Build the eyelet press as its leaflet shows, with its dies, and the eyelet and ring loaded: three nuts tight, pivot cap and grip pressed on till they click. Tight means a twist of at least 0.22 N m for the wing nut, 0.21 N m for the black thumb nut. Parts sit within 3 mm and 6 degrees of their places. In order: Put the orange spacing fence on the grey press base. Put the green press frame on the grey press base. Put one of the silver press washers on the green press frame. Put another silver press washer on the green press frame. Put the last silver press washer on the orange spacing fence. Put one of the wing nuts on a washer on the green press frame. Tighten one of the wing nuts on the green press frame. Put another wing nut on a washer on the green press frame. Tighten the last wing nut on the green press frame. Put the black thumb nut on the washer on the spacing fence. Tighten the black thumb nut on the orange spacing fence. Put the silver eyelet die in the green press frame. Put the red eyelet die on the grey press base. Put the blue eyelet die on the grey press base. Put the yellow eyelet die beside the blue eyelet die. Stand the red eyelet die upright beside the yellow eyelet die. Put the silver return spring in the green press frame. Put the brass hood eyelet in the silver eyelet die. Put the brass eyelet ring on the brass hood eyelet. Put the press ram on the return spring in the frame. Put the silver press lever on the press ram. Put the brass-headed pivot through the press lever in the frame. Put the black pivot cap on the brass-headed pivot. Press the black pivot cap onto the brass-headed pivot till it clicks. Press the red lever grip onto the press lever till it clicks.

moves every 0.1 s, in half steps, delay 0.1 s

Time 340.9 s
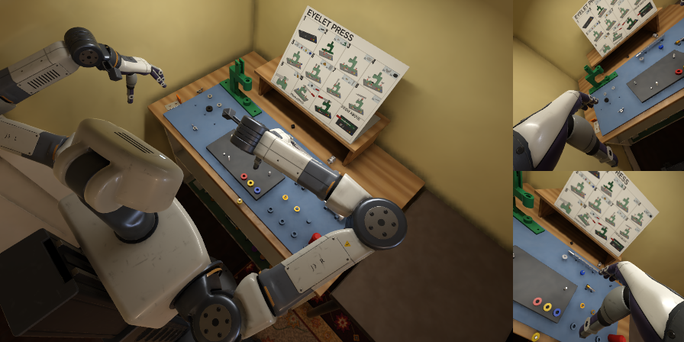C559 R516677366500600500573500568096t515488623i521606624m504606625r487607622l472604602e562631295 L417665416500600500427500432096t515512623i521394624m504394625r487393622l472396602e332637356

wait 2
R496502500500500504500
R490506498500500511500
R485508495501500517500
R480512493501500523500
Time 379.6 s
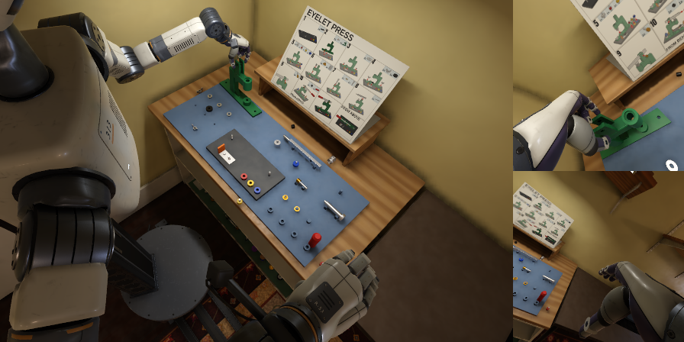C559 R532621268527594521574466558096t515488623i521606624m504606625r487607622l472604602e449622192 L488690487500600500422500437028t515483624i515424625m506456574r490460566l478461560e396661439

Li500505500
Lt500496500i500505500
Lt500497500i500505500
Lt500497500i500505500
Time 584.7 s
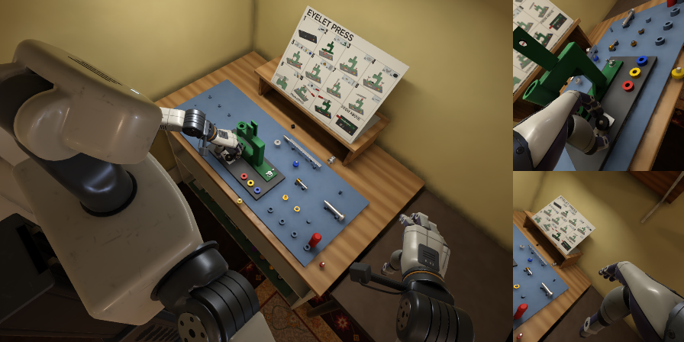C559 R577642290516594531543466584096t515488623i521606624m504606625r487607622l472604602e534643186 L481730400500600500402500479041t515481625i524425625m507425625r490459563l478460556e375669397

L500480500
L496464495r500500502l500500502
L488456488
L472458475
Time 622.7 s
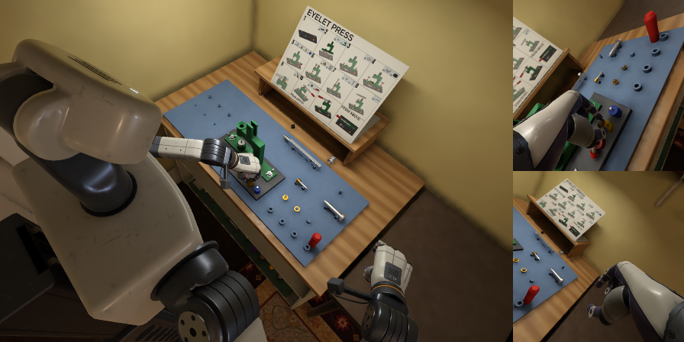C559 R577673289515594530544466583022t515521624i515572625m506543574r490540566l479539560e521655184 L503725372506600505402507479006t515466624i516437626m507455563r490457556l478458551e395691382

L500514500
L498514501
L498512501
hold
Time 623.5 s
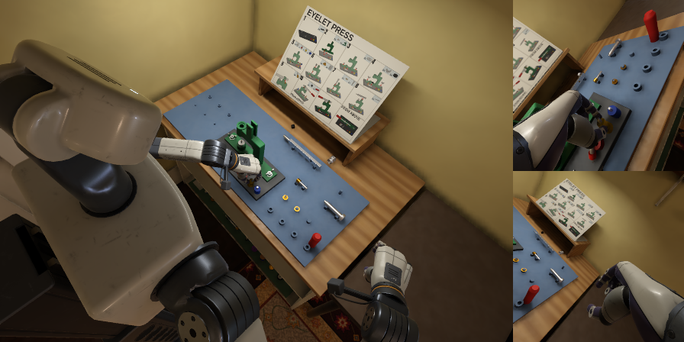C559 R577673289515594530544466583022t515521624i515572625m506543574r490540566l479539560e521655184 L503726372507600505402508479005t517465623i515435626m507455562r490457556l478458551e395691382

L496492502
L498486501
L498486501
Lt500490497i502512496
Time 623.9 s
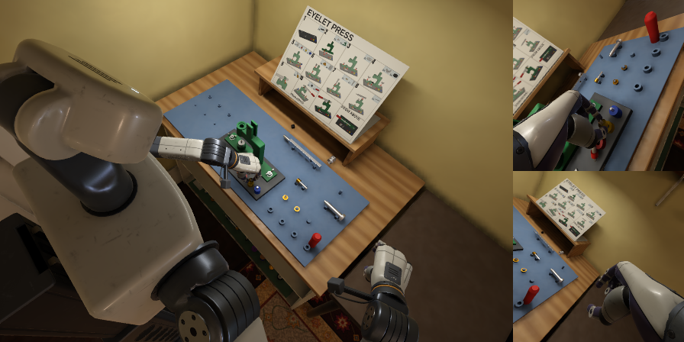C559 R577673290515594530544466583022t515521624i515572625m506543574r490540566l479539560e521655184 L503724372506600505402507479001t517464623i516440625m507455562r490457556l478458551e395691382

Lt499495499i501506498
Lt499502501i500498501m500500501r500500501
Lt499504502i499496502m500501502l501501501
Lt499514503i498486503m499502511r500503510l501503508
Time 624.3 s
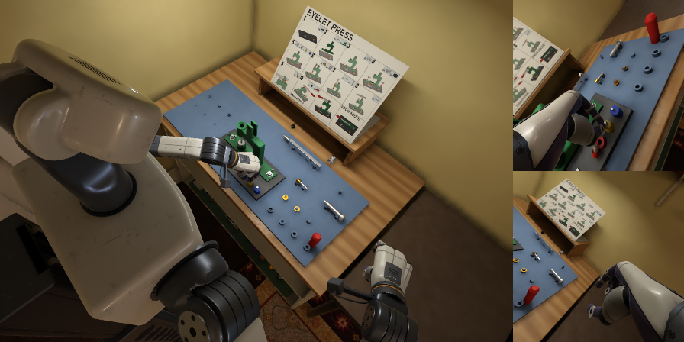C559 R577673289515594530544466583022t515521624i515572625m506543574r490540566l479539560e521655184 L503724372506600505402507479000t516459622i517447623m507455563r490457556l478458551e396690382

L499496498t499517502i498484502
L500492500
L500490500
L500490500m500500501r500500501l500500501
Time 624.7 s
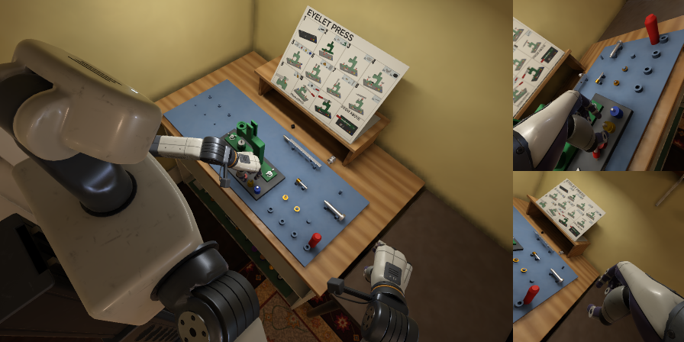C559 R577673289515594530544466583022t515521624i515572625m506543574r490540566l479539560e521655184 L503722372506600505402507479016t515475624i515431626m506457573r490460565l479461559e396690382

L500494500
hold
hold
L482498514487484495500t500498500i500502500
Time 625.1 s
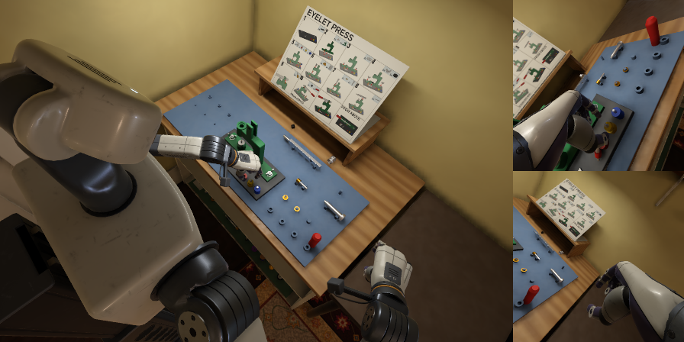C559 R577673289515594530544466583022t515521624i515572625m506543574r490540566l479539560e521655184 L503721372506600505402507479018t515476624i515430626m506457574r490460566l479461560e396690383

L466496527472468490500t501494499i501506499m500500499r500500499l500500499e443488494
L452496536461454484500t500497500i500503500m500500501r500499500l501500500e421486483
L454498535458448479500t500496499i500504499m500499500r500500499e417488468
L455500532460446472500t499502500i499499500m500500501r500500501
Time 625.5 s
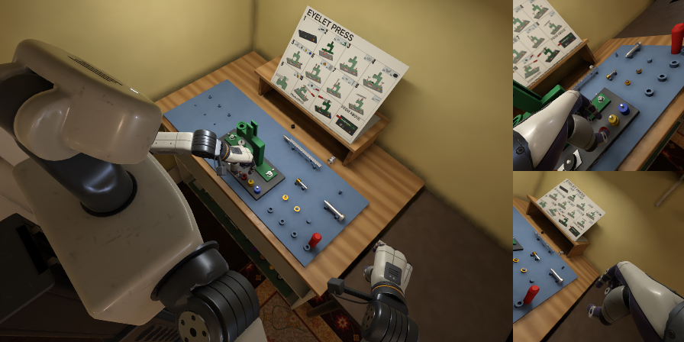C559 R577673289515594530544466583022t515521624i515572625m506543574r490540566l479539560e521655184 L496721377515598488410508456012t515473624i516434625m506457574r490460566l479461559e387688381

L458500529463446468500t500501500
L454504530465444465500
L456510530469446463500
L467522525475454467500
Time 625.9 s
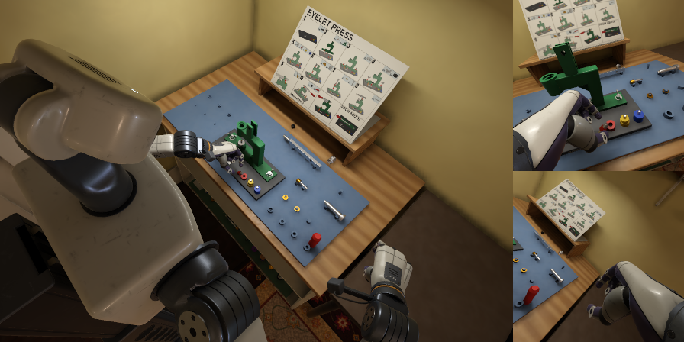C559 R577673289515594531544466583022t515521624i515572625m506543574r490540566l479539560e521655184 L490720381539589475431510428013t515473624i515433625m506457574r490460566l479461560e371687368

L481530517484464472500
L492524508491478484500
L497512503497490493500
hold
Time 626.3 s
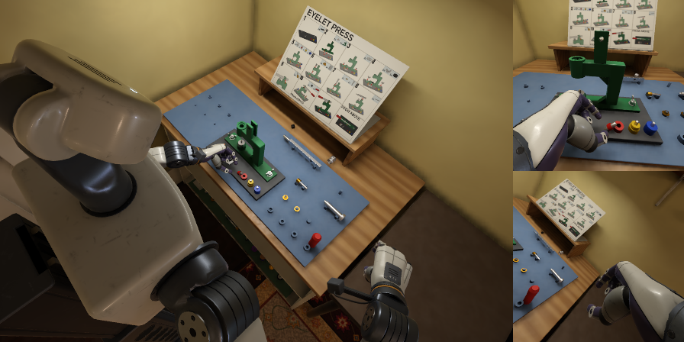C559 R577673289515594530544466583022t515521624i515572625m506543574r490540566l479539560e521655184 L486724385562575477455511411013t515473624i515433625m506457574r490460566l479461560e365689350

hold
hold
L510510493
L519522490501500502500
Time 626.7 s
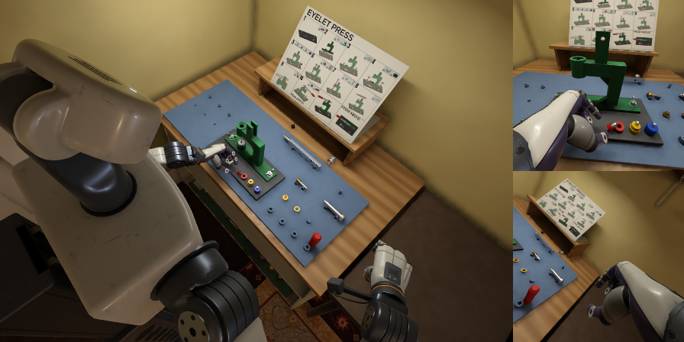C559 R577673289515594530544466583022t515521624i515572625m506543574r490540566l479539560e521655184 L486725385562575478455511411013t515473624i515433625m506457574r490460566l479461560e365689349

L526528489
L523528492
L519522494
L515516494
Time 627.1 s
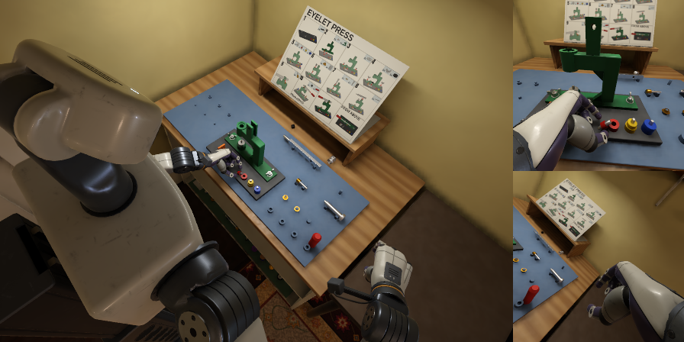C559 R577673289515594530544466583022t515521624i515572625m506543574r490540566l479539560e521655184 L490730383562576478455511411013t515473624i515433625m506457574r490460566l479461560e370693346

L508508494
hold
L500504500
hold
Lt499501501
Lt499497501i500504500
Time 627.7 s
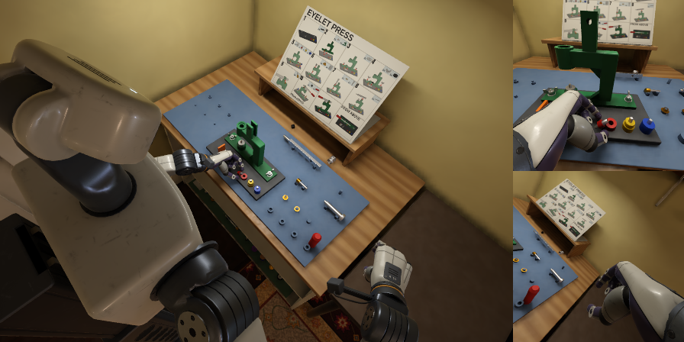C559 R577673289516594530544466583022t515521624i515572625m506543574r490540566l479539560e521655184 L492731383562575478455511411013t516473624i515433625m506457574r490460566l479461560e372694345

hold
Lt499495500i500505500
Lt499494499i500505500
Lt499493499i500505500
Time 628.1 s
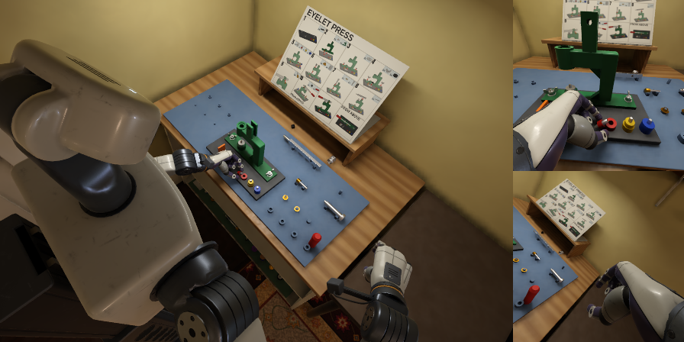C559 R577673289516594530544466583022t515521624i515572625m506543574r490540566l479539560e521655184 L491731383562575478455511411009t516471625i515437625m506457574r490460566l479461560e372694345

L501504502500500500500i500505500
L501504502t499497500i500502500
Lt499495498i501505498m500500499r500500499l500500499
Lt500489496i502510496m500500497r500500497l500500498
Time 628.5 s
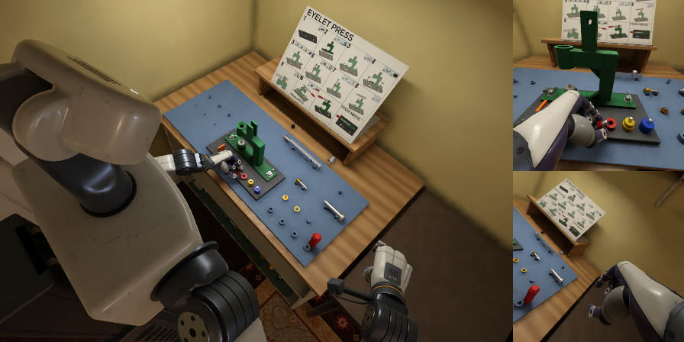C559 R577673289515594530544466583022t515521624i515572625m506543574r490540566l479539560e521655184 L492731383562575478455511411005t516469625i516440626m506457574r490460566l479461560e372694345

Lt500485495i502514495l500500497
L501492502m500500497r500500497
L501470502501502502500i502512496m500500497r500500497l501500497
L501460502507512512500t500488496i502510496m500500497r500500497
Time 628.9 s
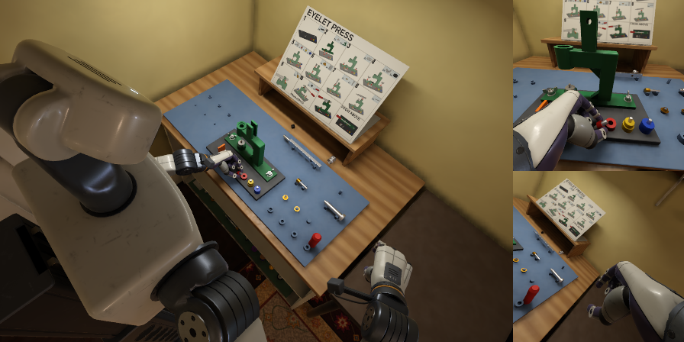C559 R577673289515594530544466583022t515521624i515572625m506543574r490540566l479539560e521655184 L492731383562575478455511411003t516467624i516442625m506457572r490460563l479461557e372694345

L504468500518530527500t500493498i501506498m500500497r500500497l501499498
L506482499528546540500t500492498i501508497m500500497r500500497l500500498
L505490502534550544500t501491498i502510497m500500497l500500498
L504492500537550541500t501489497i502511496m500500497r500499497l500500498
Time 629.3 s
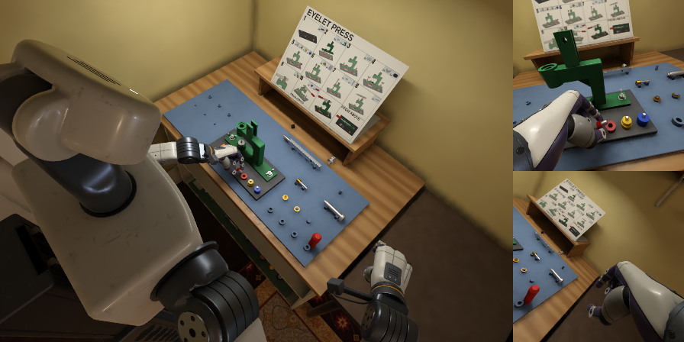C559 R577673289516594530544466583022t515521624i515572625m506543574r490540566l479539560e521655184 L492725383541589478435511425003t515467624i516441625m506456567r490460559l479461554e373691361

L505492496542552537500t501487496i502512496m500500497l500499498
L505492491545552533500i501513495
L505494491547552530500t501489496i501511496m500499498r499499499l500499499
L505496491550550525500t501491497i501509497l500499499
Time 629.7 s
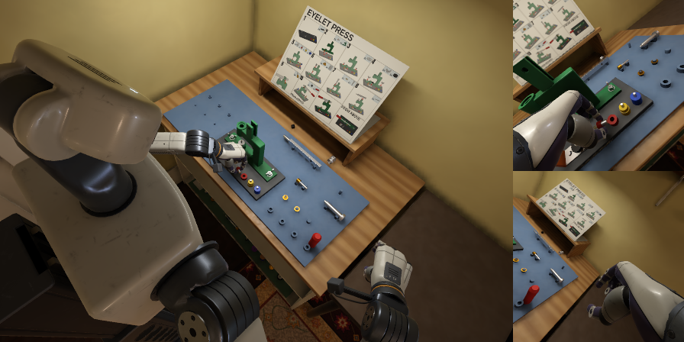C559 R577673289516594530544466583022t515521624i515572625m506543574r490540566l479539560e521655184 L492724383512599497411509455003t516467624i516442625m506456564r490459557l479460552e380687379

L505500491552550519500t501495499i501505499r500498499
L504500490553550512500r500499500l500499500
L502500488553552508500m500500501l500500501
L500502489554550503500i501506498r500500501
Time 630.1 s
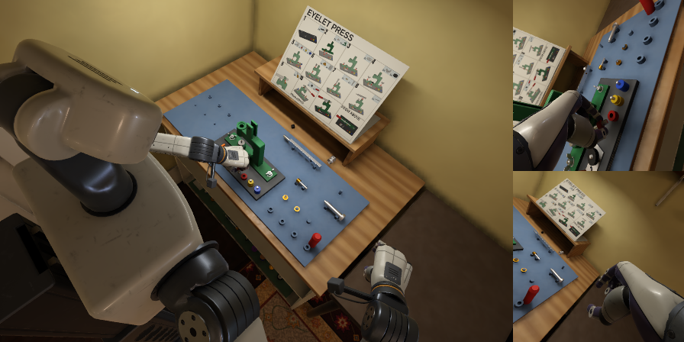C559 R577673289515594530544466583022t515521624i515572625m506543574r490540566l479539560e521655184 L492724382504595530401507490004t516467624i516441626m506455563r490458556l478459551e386685386

L498504490554550499500
L499504492554550494500t500493498i501508497
L497504493554552488500t500494498i500506498
L495506493552550484500t501492498i501508498e461472510
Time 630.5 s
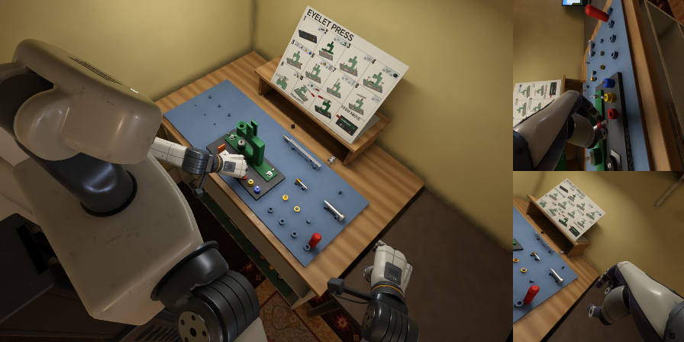C559 R577673289515594530544466583022t515521624i515572625m506543574r490540566l479539560e521655184 L493724382520578559404504527004t516467624i516441625m506455564r490458557l478459552e383682388

L493508494550550479500t501491497i502509497m500500499r500499499
L497506497547550473500t500492498i501508497l500499499
L497506497545550468500t500491498i501509497
L498504496537544469500t500490497i501510496e445514432
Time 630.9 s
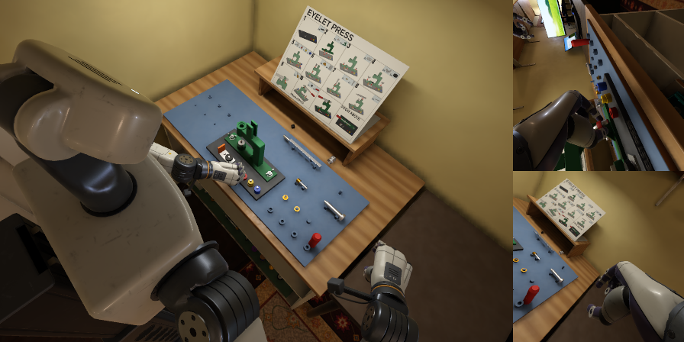C559 R577673289515594530544466583022t515521624i515572625m506543574r490540566l479539560e521655184 L493724381552550569419503559004t516467624i516441625m507455563r490457557l478458551e375677388

L498506494526532478500t501488496i502512496e453532409
L507498495516522482500t501490497i502510497
L502502499514516487500t500494498i501506498e480568326
L493510503513514490500t500496499i501506498
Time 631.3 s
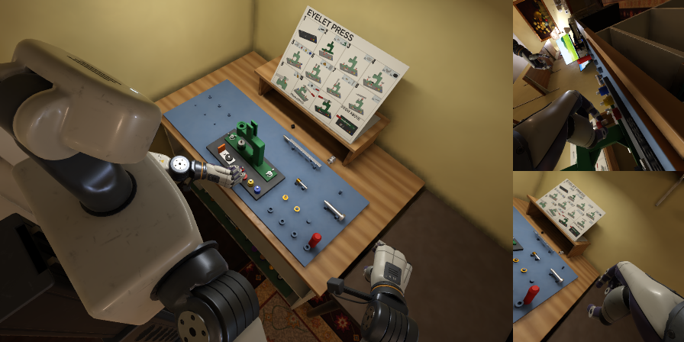C559 R577673290515594530544466583022t515521624i515572625m506543574r490540566l479539560e521655184 L495723380572529563434503575003t516467624i516441625m507455563r490457556l478458551e366682371

L491510504513514490500m500500501r500501501l501501501e517544360
L497504503512516486500t500495499e525528416
L501504502517526478500
L504506500521536467500
